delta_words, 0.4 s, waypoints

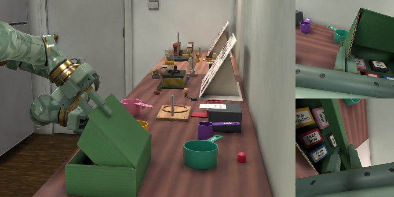R -107 273 954, 69 71 -14, 70 -70 -14, 20. L -88 337 1088, 98 15 -16, -16 -1 -99, 2. Base. Camera 438, 0 24 97, 100 0 0

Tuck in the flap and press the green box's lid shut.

R right 2 down 1 near 1 tipaway 0 close 1 L left 1 down 1 near 1 tipnear 1 cw 1 open 12 B500500500
